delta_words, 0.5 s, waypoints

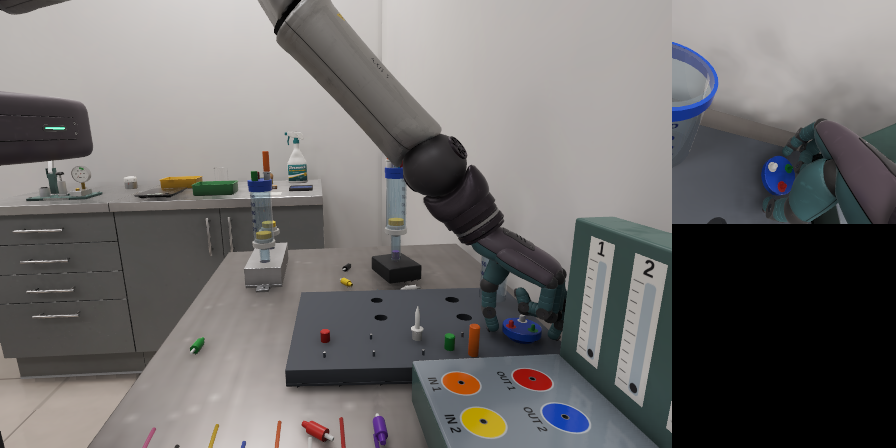R 234 250 459, 1 100 -1, 93 -2 -36, 37, tips 15 11 124, 15 82 126, 6 43 74, -10 40 66, -21 39 60. Base. Camera 290, -1 23 97, 100 3 0

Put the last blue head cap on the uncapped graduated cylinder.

R left 1 up 1 close 10t500507500i500496500m500501500r499500500l500501500
